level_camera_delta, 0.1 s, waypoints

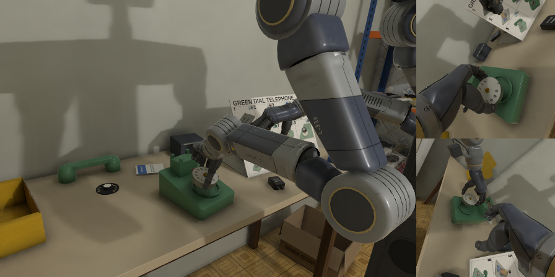R 191 296 817, -34 93 12, -93 -30 -23, 63, tips 14 7 125, 24 85 125, 6 86 126, -9 40 66, -21 39 59. L 12 374 729, -22 96 20, 5 21 -98, 71, tips 15 -3 125, 24 -89 126, 6 -90 125, -10 -43 56, -22 -41 51. Base. Camera 489, 2 34 94, 100 -5 0

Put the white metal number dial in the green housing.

R499500500500500500501t500500500i500501500m500501500r500500500l501501500 L508519514499505500485t501478499i499511500m500511499r500501500l501500500 B500500500
